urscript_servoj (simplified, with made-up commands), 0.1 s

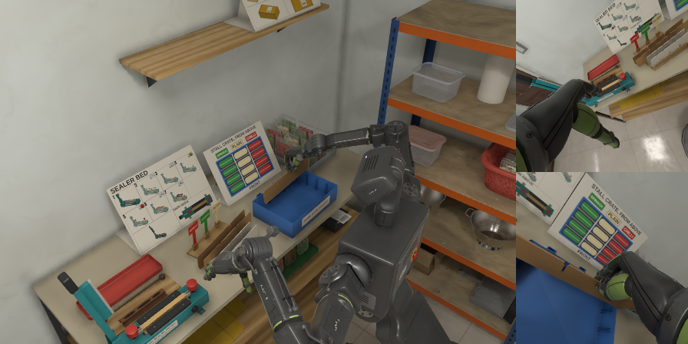R joints 114 65 -123 99 -118 46 -126, 570 -373 172, 13 -2 -99, 99 -11 13, 0, tips 15 41 124, 24 52 126, 5 53 124, -10 38 59, -21 39 56. L joints 50 113 -16 131 106 -74 33, 308 359 345, 0 0 -100, -100 0 0, 96, tips 15 12 123, 21 -106 124, 4 -106 125, -13 -107 122, -28 -104 102. Torso joints 403. Base. Camera -274 989 1361, 48 -64 -60, -81 -58 -4
right: servoj([1.9896, 1.1316, -2.1456, 1.7228, -2.0512, 0.7978, -2.1916])
right: rq_move(255)
right: set_thumb([0.015, 0.041, 0.124])
right: set_index([0.024, 0.052, 0.126])
right: set_middle([0.005, 0.053, 0.124])
right: set_ring([-0.010, 0.038, 0.059])
right: set_little([-0.021, 0.039, 0.056])
left: servoj([0.8780, 1.9755, -0.2851, 2.2944, 1.8531, -1.2902, 0.5792])
left: rq_move(0)
left: set_thumb([0.015, 0.012, 0.123])
left: set_index([0.021, -0.106, 0.124])
left: set_middle([0.004, -0.106, 0.125])
left: set_ring([-0.013, -0.107, 0.122])
left: set_little([-0.028, -0.104, 0.102])
set_torso([0.403])
set_base([0.000, 0.000, 0.0000])

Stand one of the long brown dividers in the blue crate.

right: servoj([1.9743, 1.1209, -2.1432, 1.7080, -2.0411, 0.7883, -2.1807])
right: set_thumb([0.020, 0.077, 0.103])
right: set_index([0.018, 0.033, 0.116])
right: set_middle([0.004, 0.037, 0.114])
right: set_ring([-0.010, 0.037, 0.059])
right: set_little([-0.020, 0.039, 0.056])
left: servoj([0.8770, 1.9750, -0.2844, 2.2941, 1.8527, -1.2903, 0.5794])
set_base([0.000, 0.000, -0.0001])
